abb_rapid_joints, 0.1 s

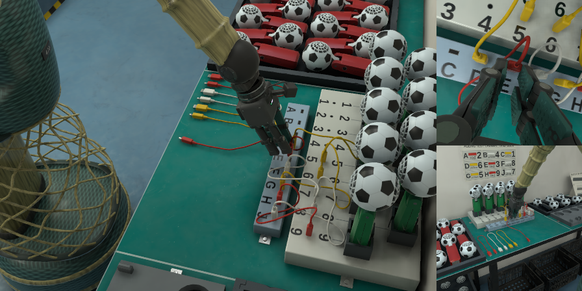R joints 144 -5 -11 104 22 -18 -12, 833 -298 80, 40 -8 -91, -20 -98 1, 17. Torso joints 518. Camera 798 -1071 889, -9 68 -73, 100 8 -5
MoveAbsJ [143.8,-4.9,-10.8,103.6,22.4,-18.4,-12.4], vmax, fine, tool0;
g_MoveTo 16.8;
Set_torso [518.3];

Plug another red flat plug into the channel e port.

MoveAbsJ [143.4,-4.9,-10.6,103.6,22.5,-17.8,-12.4], vmax, fine, tool0;
g_MoveTo 8.7;
